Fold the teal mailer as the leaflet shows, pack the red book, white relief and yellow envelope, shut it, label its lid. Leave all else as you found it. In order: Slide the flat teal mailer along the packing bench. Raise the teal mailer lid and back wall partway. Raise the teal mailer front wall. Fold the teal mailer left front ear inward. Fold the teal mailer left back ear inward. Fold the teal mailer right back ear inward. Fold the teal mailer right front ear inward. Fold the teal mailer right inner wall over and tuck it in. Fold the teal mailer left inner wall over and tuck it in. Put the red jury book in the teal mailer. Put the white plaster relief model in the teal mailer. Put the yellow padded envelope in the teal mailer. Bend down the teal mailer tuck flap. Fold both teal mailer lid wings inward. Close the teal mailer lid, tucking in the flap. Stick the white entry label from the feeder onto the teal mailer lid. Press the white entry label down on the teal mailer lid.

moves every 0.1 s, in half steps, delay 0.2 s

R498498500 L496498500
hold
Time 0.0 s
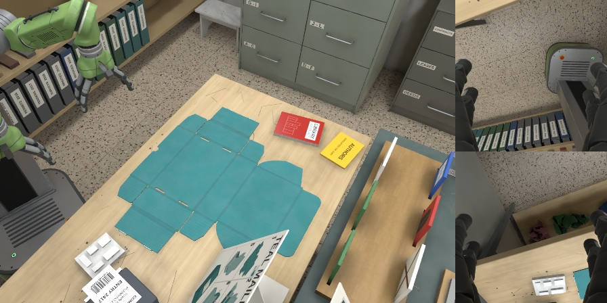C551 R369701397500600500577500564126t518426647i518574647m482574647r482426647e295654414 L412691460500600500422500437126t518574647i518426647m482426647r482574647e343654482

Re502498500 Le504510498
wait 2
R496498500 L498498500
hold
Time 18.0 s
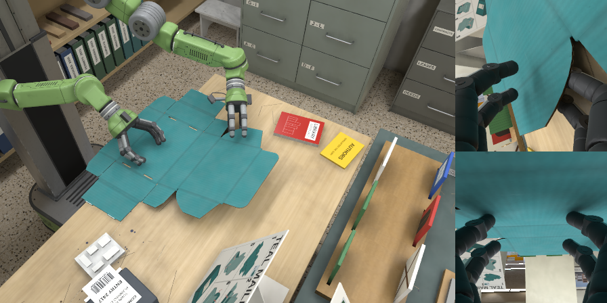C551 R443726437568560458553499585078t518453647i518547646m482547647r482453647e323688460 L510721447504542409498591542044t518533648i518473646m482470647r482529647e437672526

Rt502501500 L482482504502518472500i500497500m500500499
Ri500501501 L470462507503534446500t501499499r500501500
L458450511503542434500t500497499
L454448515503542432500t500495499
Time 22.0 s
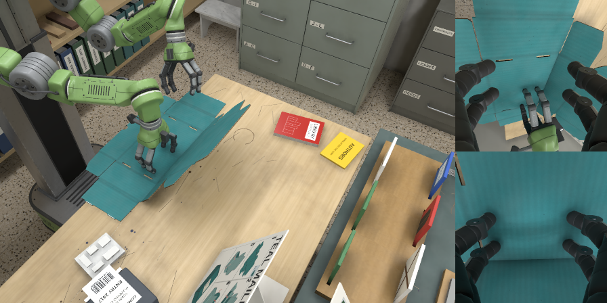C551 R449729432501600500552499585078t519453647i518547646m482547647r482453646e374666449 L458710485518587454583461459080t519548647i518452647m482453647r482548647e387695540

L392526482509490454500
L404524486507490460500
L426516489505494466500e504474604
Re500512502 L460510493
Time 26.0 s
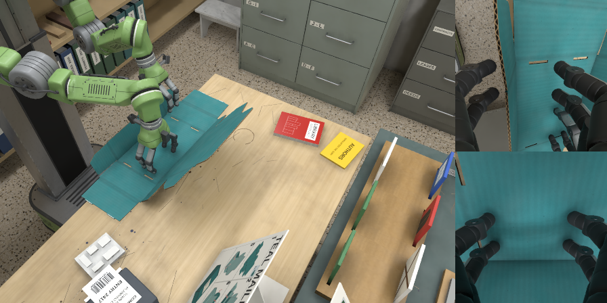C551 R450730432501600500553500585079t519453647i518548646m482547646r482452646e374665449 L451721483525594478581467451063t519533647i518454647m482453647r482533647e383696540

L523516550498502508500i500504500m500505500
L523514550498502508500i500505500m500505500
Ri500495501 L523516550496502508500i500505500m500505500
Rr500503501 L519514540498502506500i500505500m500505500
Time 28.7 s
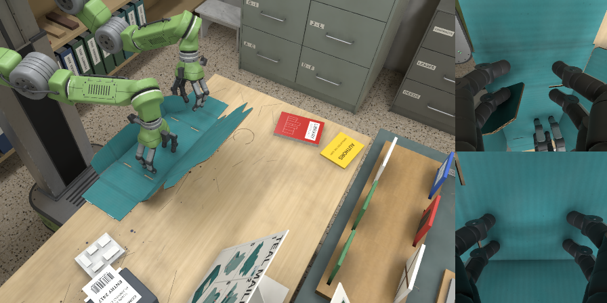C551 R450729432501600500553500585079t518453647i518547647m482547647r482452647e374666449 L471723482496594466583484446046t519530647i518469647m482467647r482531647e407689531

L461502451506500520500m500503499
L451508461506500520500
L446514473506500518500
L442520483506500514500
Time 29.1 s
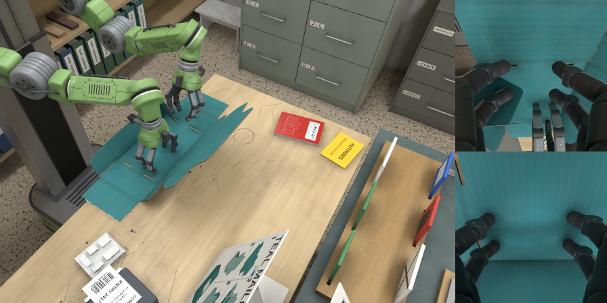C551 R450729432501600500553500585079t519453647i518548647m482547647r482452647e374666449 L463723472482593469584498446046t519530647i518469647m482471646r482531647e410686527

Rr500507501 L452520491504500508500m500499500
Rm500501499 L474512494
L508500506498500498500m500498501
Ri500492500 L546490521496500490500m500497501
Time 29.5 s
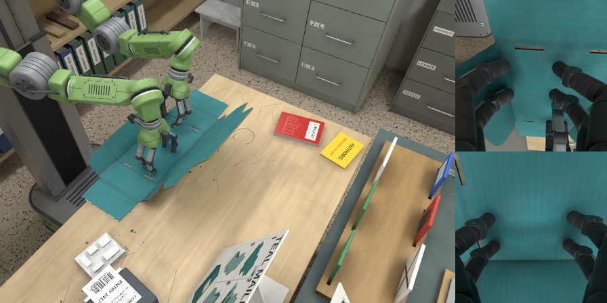C551 R450729432501600500553500585079t519453647i518548647m482547647r482453647e374666449 L454726470476593472584505446046t519530647i518469647m482471646r482531647e406687527

Rm500499500 L573482535492500482500
Rm500499500 L581480541492500480500m500498500
L583484547494500484500m500499500
L591490560496500494500
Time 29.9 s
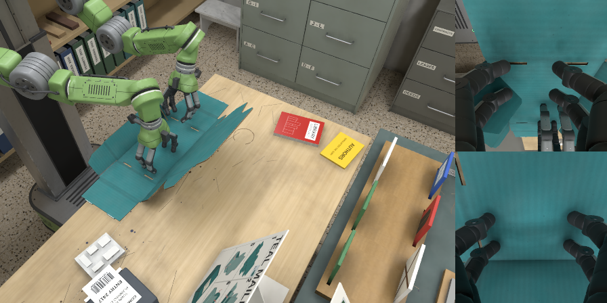C551 R450729432501600499553500585079t519453647i518548646m482547646r482453647e374666449 L466723476485593467584494446046t519530647i518469647m482469647r482531647e410687529

L599500560498500502500
Ri500491501 L607508542500500506500
Rr500507500 L610516506
L607524468
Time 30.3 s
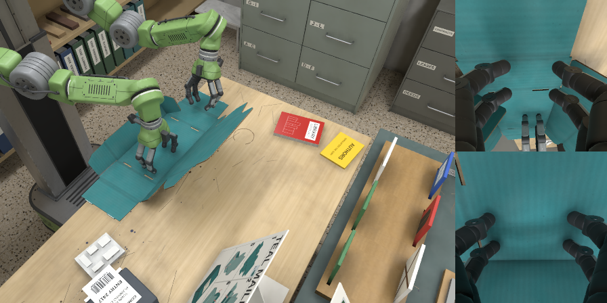C551 R450729432501600499553500585079t519453647i518548646m482547646r482452647e374666449 L487723487485592465583493445046t519530647i518469647m482469647r482531647e424681530

L575524445
Rr500508501 L511512436
L459504451
Rm500500501 L440502487
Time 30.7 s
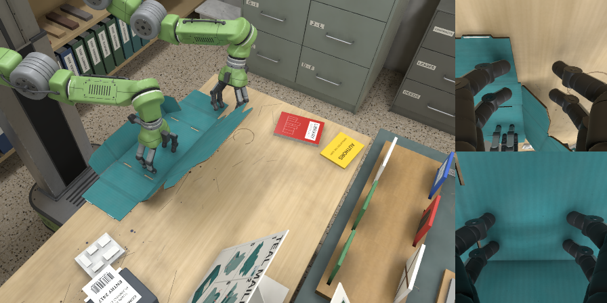C551 R450730433501600500553500585078t519453647i518547646m482547646r482452646e374666449 L501727479484592465583494445046t519530647i518469647m482469647r482531647e438671524

Rr500509502 L442498513
L442496521
Ri500490501 L444490513
L444484499
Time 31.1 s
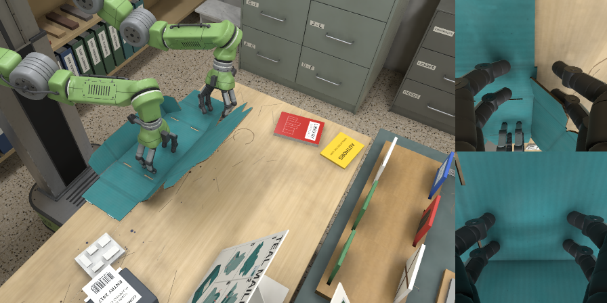C551 R450729432501600500553500585079t519453647i518548646m482547647r482452646e374666449 L489726479486593465584492446046t519530647i518469647m482469647r482532647e426680527

L446480483
Ri500491501m500501500 L448480471r500498500
Rr500510501 L453486461r500498500
L461492449500500502500r500497499
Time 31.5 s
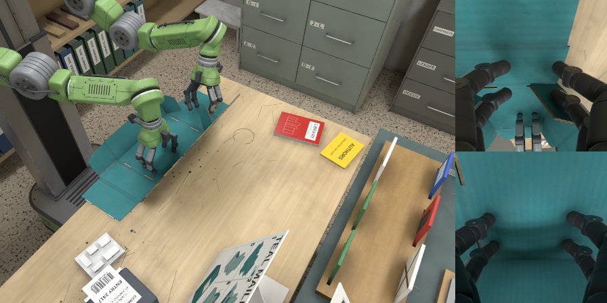C551 R450729433501600500553500585078t519453647i518547646m482546647r482452647e374666449 L478722477486593465584492446046t519530647i518469647m482469647r482532647e418683528

Rm500501500 L473502442
L485510438
L495520438
Ri500490501 L505528442
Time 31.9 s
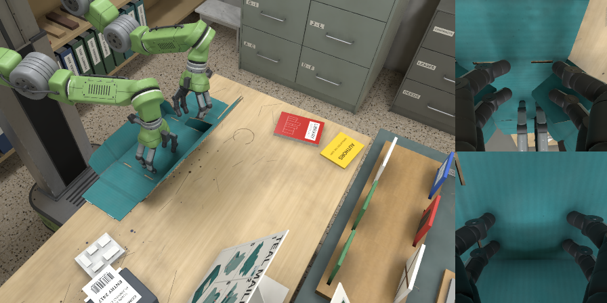C551 R450729432501600500553500585079t519453647i518548647m482547647r482452647e374666449 L472722466486593465584493446046t519530647i518469647m482469647r482529646e416683524

L509526454r500501501
L506514476
Rr500510500 L502488494
L502450502t500502500r500501500
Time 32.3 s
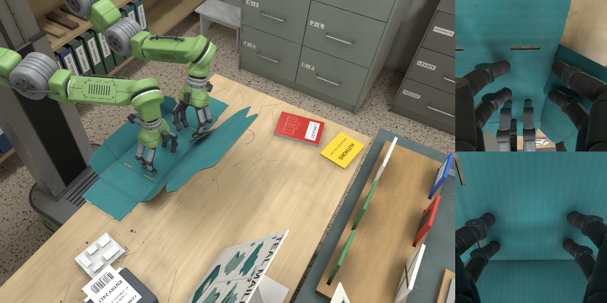C551 R450729432501600500553500585079t519453647i518548647m482547647r482453647e374666449 L473726457485593465584493446044t519529647i518469647m482469647r482530647e418682519

Ri500489501 L506420506t499502500
L506410508t500501500
Rr500510501 L484424516504500496500
L441456531512498484500
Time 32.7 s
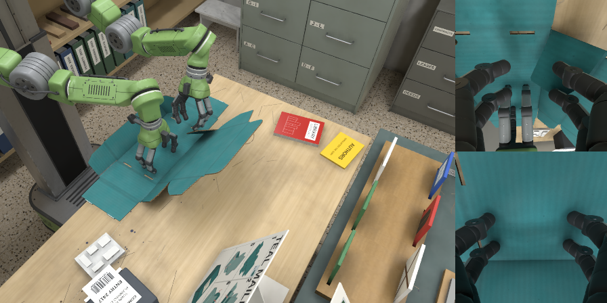C551 R450729432501600500553499585079t519453647i518548647m482547647r482453646e374666449 L473712458486593465584492446046t518531647i518469647m482469647r482530647e420678518

L405484544518496476500
L389494550520496472500
L391496550520496472500e391524550
Ri500488501 L393500550522496474500
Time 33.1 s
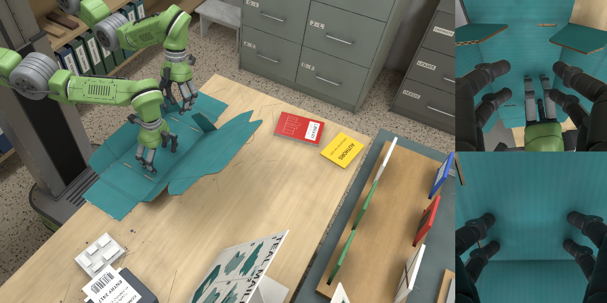C551 R450729432501600500553499585079t519453647i518548647m482547647r482453646e374666449 L457706467502596474583484447046t519531647i518469647m482469647r482531647e403682525

L407518544518496478500e407508562
Re496514502 L435552531514496484500e449504539
L474566510508498492500
L518554488
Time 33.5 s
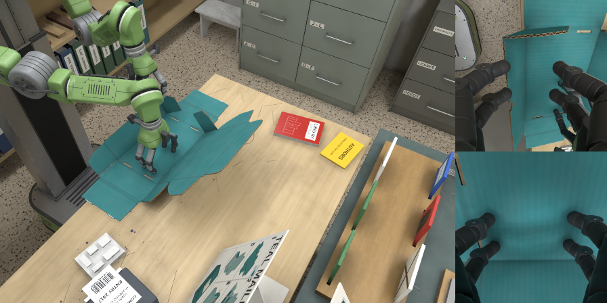C551 R450729432501600500553499585079t519453647i518548647m482547647r482453646e374666449 L439710476519597486582476448046t519531647i518469647m482469647r482531647e384686537

L546522471
Rr500511501 L551490465
R492518500 L546464471500490500500t500499500i500501500m500501500r500499500
R492502500i500487500 L540444483498470504500t500494498i500509498m500509498r500492498
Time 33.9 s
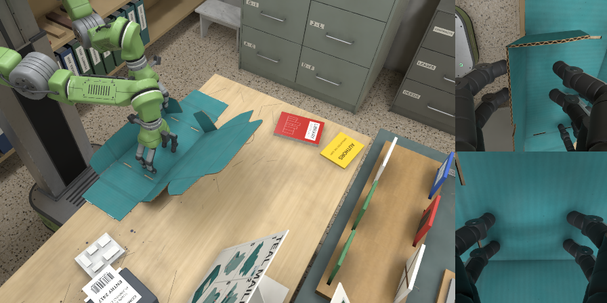C551 R450729432501600500553499585079t519453647i518548647m482547647r482453646e374666449 L445715472520597487582476448047t519531647i518469647m482468647r482531647e387688533

R478482492502484498500t500505500i500492500m500495500r500508500 L536448495496446508500t500487497i500519495m500519495r500482495
R448456479506454488500t500510500i500494500m500490500r500508500 L534470503496424512500t500486496i500521494m500522494r500480494
R429446457508426478500t500511500i500495500m500488500r500505500 L532490507494412514500t500487497i500518495m500518495r500482495
R437462433508412476500t500511500m500488500r500505500 L532496507494406514500t500508503i500489504m500489504r500511504
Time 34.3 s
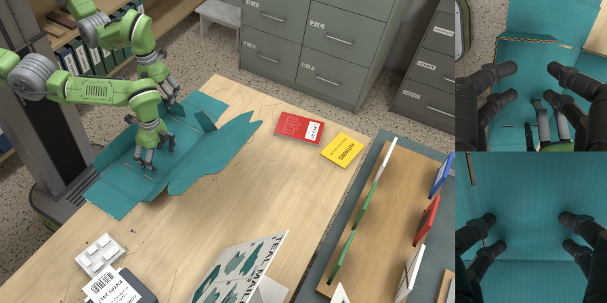C551 R446726430504600502540496592065t519458647i518538647m482543647r482462647e368667449 L454707470518598492596481480019t519519644i518484643m482484643r482516643e395679526

R457480413506406476500t500505500i500495500m500495500r500505500 L534500507494406514500t500511504
R472490402506406478500t500504500i500496500m500495500r500504500 L540502505494406514500m500485504e536468481
R488494400506408474500t500504500i500492499m500494499r500507499 L544504505494406514500e538470483
R510494398507414466500t500501500i500498500m500498500r500502500 L542502505494406514500e536466485
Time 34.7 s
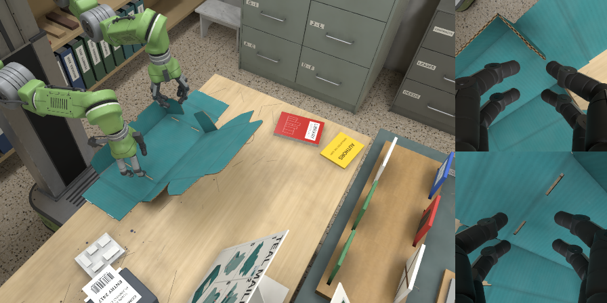C551 R435720414516598514474490596050t519467647i518533647m482533647r482467647e359671442 L461707472510599498588492546035t519526647i518476647m482475647r482525646e402671522

R530494399507422460500 L530500507494424510500
R544496407507434460500t500499500i500502500m500501500 L514498506496460504500i500499500
R549496421507444462500r500499500
R533496451506466474500 L496498502500498500500
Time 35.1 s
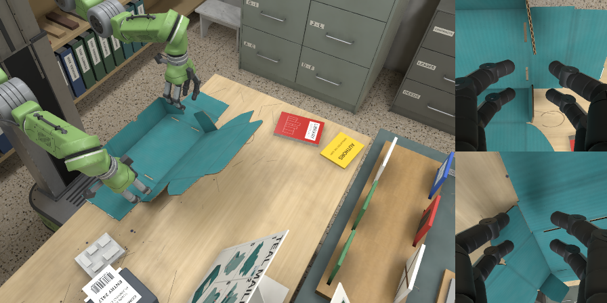C551 R442719393527590533425498566046t519469647i518530647m482531647r482470647e366668424 L468707473503600498555500584037t519527647i518474647m482473647r482527646e408666520

R514496482
hold
hold
hold
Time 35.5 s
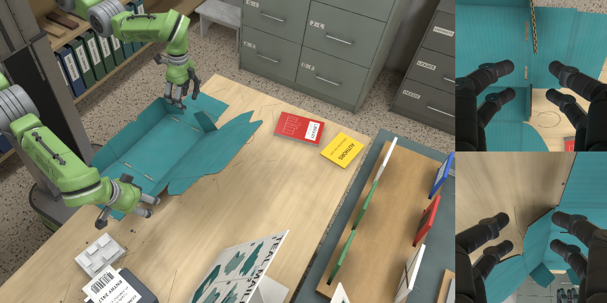C551 R446719387532586541416505554046t519469647i518531647m482531646r482469647e371663416 L468707473503600498554500584038t519527647i518473647m482473647r482527646e407666520

hold
L498500502
L498498504
hold
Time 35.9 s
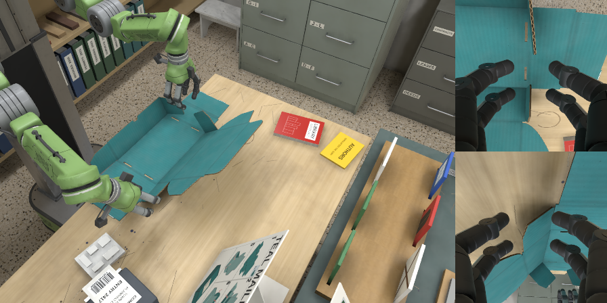C551 R446719387532586540416506555046t519469647i518531647m482531646r482469647e371664416 L468707473503600498554500584038t519527647i518473647m482473647r482527646e407666520

L498498504
hold
hold
R514520512494500510500 L500538502500502500500
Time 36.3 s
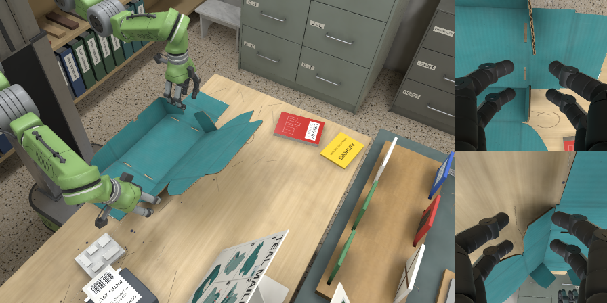C551 R446719387532586540416506555046t519469647i518531647m482531646r482469647e371664416 L467707473503600498554500584038t519527647i518473647m482473647r482527646e407666521

R526538526490502520500 L500576502
R521540544492502516500 L502596502
R507530552 L504590502
R497516538498500502500 L500570504
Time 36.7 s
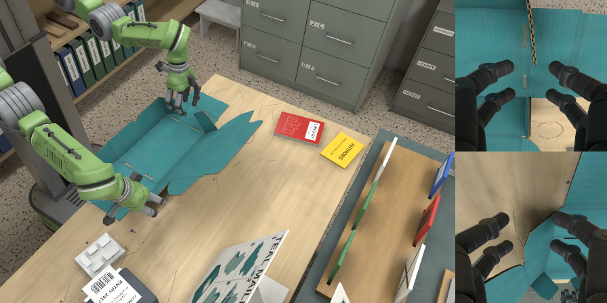C551 R450725391524590536417500555046t519469647i518531647m482531646r482469647e375663419 L468720473503600499555500584038t519527647i518473647m482473647r482527646e407672521

R494500518500500498500 L496544502498502498500
R490494512506498484500 L496522500
R486496516513496470500
R486498520517496464500
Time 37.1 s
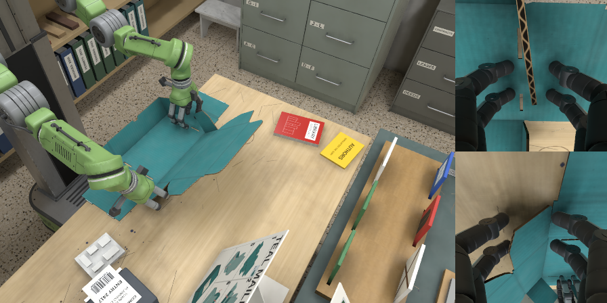C551 R449726397527589537416503555046t519469647i518531647m482531646r482469647e372668423 L468729473503600498555500583038t519527647i518473646m482473647r482527647e406676522

R488496520517496464500
R486496522515496466500 Lt499500500
R484496526511496468500
R480496528504498474500 Li500498501
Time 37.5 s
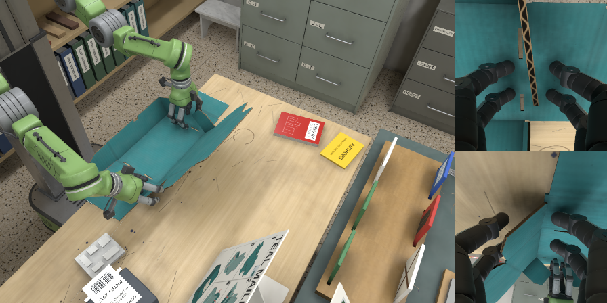C551 R447725401547575547417518553046t519469647i518530646m482531646r482468647e362676425 L468729473503600498555500583038t519527647i518474646m482473647r482527647e406676522

R478496528496500482500r500502499 Lt500497500i500501501m500503500r500497500
R484502522496500488500 Lt500492500i500507501m500508500r500492500
R492510514i500501500r500503499 L498506502t500496500i500501501m500502500r500498500
R496512506498498498500 L496494504t500490497i500515496m500514496r500486496
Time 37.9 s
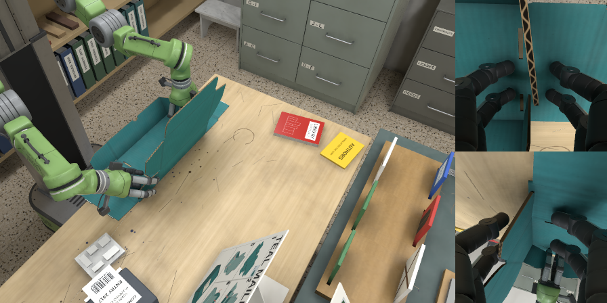C551 R443725406557568547421530553045t519469647i518530646m482531646r482467647e354682432 L468729473503600498555500583036t518526647i518474646m482476647r482524647e406676522

R498510504i500503501r500504500 L496478506t500482493i500528489m500526489r500474489
L498464502t500477490i500534484m500533484r500467484
Ri500504502 L498462502t500482493i500524488m500524488r500476488
Ri500505502 L498474500t500489496i500514495m500518492r500482492
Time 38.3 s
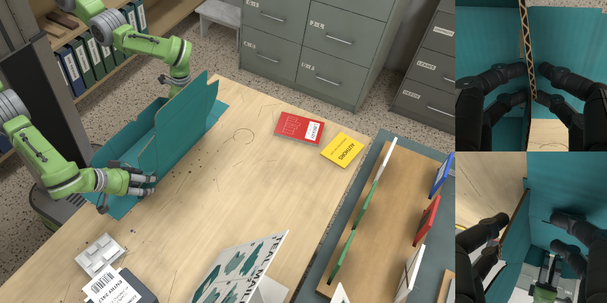C551 R443725407557567547421531552044t519469647i518529645m482531646r482467647e353683432 L468726474503600498555500583000t518509642i518495640m482493641r482507641e406675522

R498510504500500500500r500505499 Lt500492497i500510497m500515494r500486494
Ri500505502 Lt500495499i500507498m500511496r500490496
Ri500506502 L500498502t500498499i500503499m500507497r500494497
Rr500505499 L500500502t500502501i500497502m500501500r500500501
Ri500507503r500506499 L498512502t500504501i500495502m500498500r500503501
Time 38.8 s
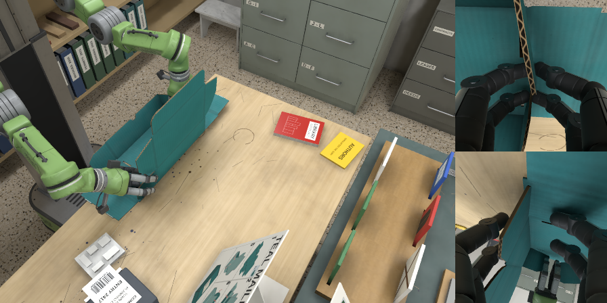C551 R443725407557567547421531553044t519469647i518529646m482531646r482468647e353683432 L467723474503600498555500583000t519509643i518495642m482492643r482507643e406674522

L498526502t500503501m500498501
Ri500508503 L498522502t500499500i500501500m500501500r500499500
R498510504 L500510500t500498499i500503499m500501500r500498499
Ri500509502 L500504500t500503500i500496500m500495500r500505500
